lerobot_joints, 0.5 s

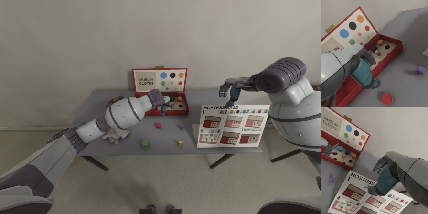R joints 28 53 -3 134 45 -97 38, 541 -346 333, 3 0 -100, 100 -6 3, 59, tips 21 18 153, 30 98 155, 5 98 155. L joints 55 29 -62 109 25 -78 49, 642 -29 122, 1 -1 -100, -96 29 -1, 62, tips 21 -17 154, 30 -99 155, 6 -99 155. Torso joints 553. Base. Head 0 48. Camera 128 0 732, 67 0 -74, 0 -100 0
{"right_j1.pos": 27.7, "right_j2.pos": 53.1, "right_j3.pos": -2.6, "right_j4.pos": 133.9, "right_j5.pos": 45.3, "right_j6.pos": -97.2, "right_j7.pos": 37.9, "right_grip.pos": 50, "right_thumb_x.pos": 21.0, "right_thumb_y.pos": 18.0, "right_thumb_z.pos": 153.5, "right_index_x.pos": 30.0, "right_index_y.pos": 97.6, "right_index_z.pos": 154.6, "right_middle_x.pos": 5.4, "right_middle_y.pos": 98.0, "right_middle_z.pos": 154.7, "left_j1.pos": 54.7, "left_j2.pos": 28.6, "left_j3.pos": -62.4, "left_j4.pos": 108.9, "left_j5.pos": 24.9, "left_j6.pos": -77.5, "left_j7.pos": 49.5, "left_grip.pos": 52, "left_thumb_x.pos": 21.2, "left_thumb_y.pos": -17.3, "left_thumb_z.pos": 153.6, "left_index_x.pos": 29.9, "left_index_y.pos": -99.4, "left_index_z.pos": 154.9, "left_middle_x.pos": 5.8, "left_middle_y.pos": -99.2, "left_middle_z.pos": 154.7, "t1.pos": 553.4, "forward.pos": 0.0, "left.pos": 0.0, "turn_left.pos": 0.0, "pan.pos": 0.0, "tilt.pos": 47.9}

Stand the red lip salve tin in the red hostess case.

{"right_j1.pos": 27.8, "right_j2.pos": 53.1, "right_j3.pos": -2.7, "right_j4.pos": 133.8, "right_j5.pos": 45.2, "right_j6.pos": -97.3, "right_j7.pos": 37.9, "right_grip.pos": 50, "right_thumb_x.pos": 20.9, "right_thumb_y.pos": 18.1, "right_thumb_z.pos": 153.5, "right_index_x.pos": 29.9, "right_index_y.pos": 98.0, "right_index_z.pos": 154.5, "right_middle_x.pos": 5.4, "right_middle_y.pos": 98.1, "right_middle_z.pos": 154.6, "left_j1.pos": 49.1, "left_j2.pos": 34.0, "left_j3.pos": -64.0, "left_j4.pos": 116.2, "left_j5.pos": 20.2, "left_j6.pos": -78.2, "left_j7.pos": 54.4, "left_grip.pos": 52, "left_thumb_x.pos": 21.3, "left_thumb_y.pos": -17.0, "left_thumb_z.pos": 153.5, "left_index_x.pos": 29.9, "left_index_y.pos": -99.6, "left_index_z.pos": 154.9, "left_middle_x.pos": 5.8, "left_middle_y.pos": -99.8, "left_middle_z.pos": 154.6, "t1.pos": 553.4, "forward.pos": -0.1, "left.pos": -0.1, "turn_left.pos": 0.0, "pan.pos": 0.1, "tilt.pos": 47.9}
